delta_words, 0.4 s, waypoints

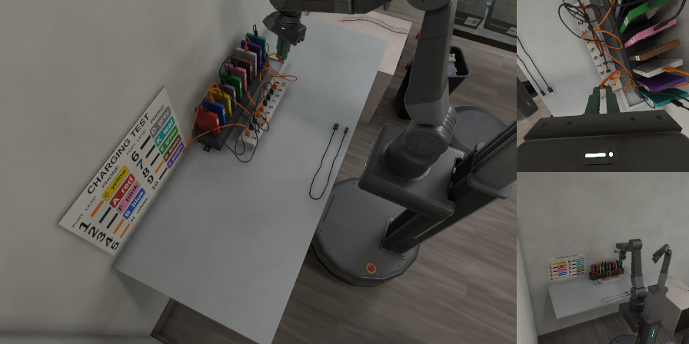R 79 768 828, -10 99 -11, -73 0 68, 11. Base. Camera 991, 0 89 46, 100 0 0

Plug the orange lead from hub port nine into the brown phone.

R left 71 down 6 away 18 tipnear 16 ccw 17 tipleft 12 close 11 B500500500
